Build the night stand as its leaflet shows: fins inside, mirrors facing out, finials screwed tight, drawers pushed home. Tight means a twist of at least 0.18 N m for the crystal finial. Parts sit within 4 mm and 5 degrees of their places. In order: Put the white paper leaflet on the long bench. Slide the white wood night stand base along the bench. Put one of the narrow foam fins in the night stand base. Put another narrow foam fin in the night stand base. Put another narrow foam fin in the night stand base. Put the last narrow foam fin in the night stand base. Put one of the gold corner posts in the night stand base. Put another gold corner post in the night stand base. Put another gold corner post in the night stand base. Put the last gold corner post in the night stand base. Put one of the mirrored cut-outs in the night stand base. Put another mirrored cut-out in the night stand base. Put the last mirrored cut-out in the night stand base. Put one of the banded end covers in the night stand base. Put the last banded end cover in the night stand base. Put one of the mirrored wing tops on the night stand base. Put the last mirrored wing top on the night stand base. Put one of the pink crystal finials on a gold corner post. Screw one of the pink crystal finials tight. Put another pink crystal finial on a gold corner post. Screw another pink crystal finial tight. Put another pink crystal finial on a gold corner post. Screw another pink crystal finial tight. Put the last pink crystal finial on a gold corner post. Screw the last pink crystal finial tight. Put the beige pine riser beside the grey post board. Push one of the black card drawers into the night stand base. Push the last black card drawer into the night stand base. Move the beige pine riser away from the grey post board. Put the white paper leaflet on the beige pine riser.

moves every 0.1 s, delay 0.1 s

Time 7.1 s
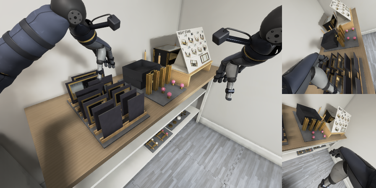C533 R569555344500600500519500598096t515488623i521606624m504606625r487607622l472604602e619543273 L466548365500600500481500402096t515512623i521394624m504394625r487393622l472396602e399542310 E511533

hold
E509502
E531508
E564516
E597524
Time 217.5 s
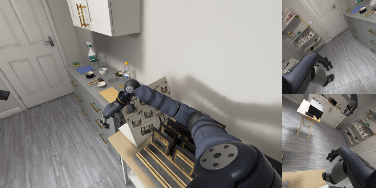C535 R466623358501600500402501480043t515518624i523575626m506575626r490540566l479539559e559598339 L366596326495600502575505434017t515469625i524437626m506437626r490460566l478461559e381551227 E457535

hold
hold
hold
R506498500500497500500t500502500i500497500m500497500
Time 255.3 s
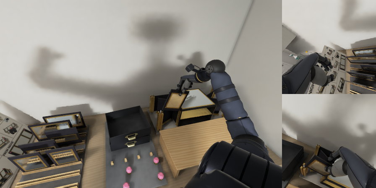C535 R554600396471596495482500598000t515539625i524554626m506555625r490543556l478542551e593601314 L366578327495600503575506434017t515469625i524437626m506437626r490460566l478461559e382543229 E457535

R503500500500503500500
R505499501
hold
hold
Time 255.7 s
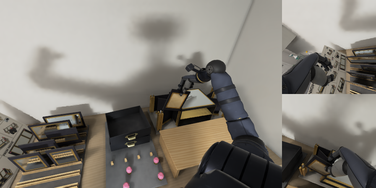C535 R556600396471596495485501599000t515539625i524554626m506555625r490543556l478542551e593601313 L366578327495600503575506434017t515469625i524437626m506437626r490460566l478461559e382543229 E457535

hold
R500500500
hold
R501500500
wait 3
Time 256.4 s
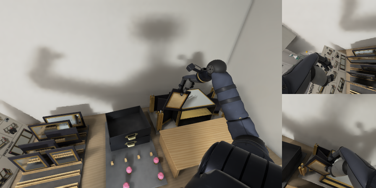C535 R556600396471596495485501599000t515539625i524554626m506555625r490543556l478542551e593601313 L366578327495600503575506434017t515469625i524437626m506437626r490460566l478461559e382543229 E457535

R495501498501500496500
R490502497502500491500
R487502497502500488500
R486502497503500488500
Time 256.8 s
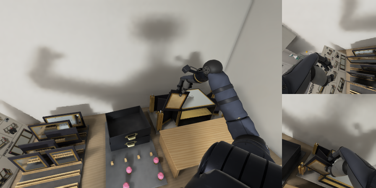C535 R553601395482598497485500599000t515539625i524554626m506555625r490543556l478542551e594600314 L366578327495600503575506434017t515469625i524437626m506437626r490460566l478461559e382543229 E457535

R487503497503500489500
R489504497502499490500
R492505498501499493500
R494507498501500495500
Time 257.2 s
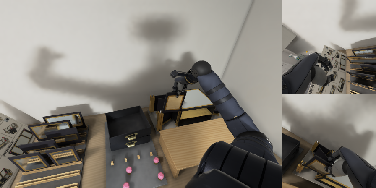C535 R549602394495600500484499599000t515539625i524554626m506555625r490543556l478542551e595597315 L366578327495600503575506434017t515469625i524437626m506437626r490460566l478461559e382543229 E457535

R496508499501500496500
R496506499501500497500
R497503499
hold
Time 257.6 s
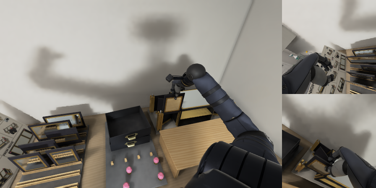C535 R547605394500600501485499599000t515539625i524554626m506555625r490543556l478542551e595596315 L366578327495600503575506434017t515469625i524437626m506437626r490460566l478461559e382543229 E457535

hold
R500506500
R500513500t501511496i498493497
R500518500
